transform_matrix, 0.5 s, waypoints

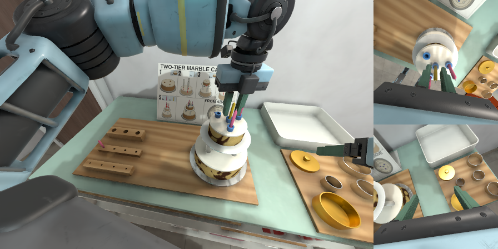R 477 -266 226, 60 0 -80, -1 -100 -1, 88. L 520 5 259, 0 -1 -100, 39 -92 0, 23. Base. Head 20 43. Camera 206 28 473, 69 25 -68, 34 -94 0
right matrix: 0.797 -0.011 0.603 0.477 -0.015 -1.000 0.001 -0.266 0.603 -0.010 -0.797 0.226; gripper: 0.088
left matrix: 0.919 0.393 -0.003 0.520 0.393 -0.919 -0.005 0.005 -0.005 0.004 -1.000 0.259; gripper: 0.023
base: 0.000 0.000 0.000
head: 0.346 0.750

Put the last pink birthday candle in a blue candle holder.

right matrix: 0.799 -0.015 0.601 0.477 -0.017 -1.000 -0.003 -0.265 0.601 -0.007 -0.799 0.226
left matrix: 0.920 0.392 0.006 0.519 0.392 -0.920 0.004 0.005 0.007 -0.002 -1.000 0.293
head: 0.345 0.750
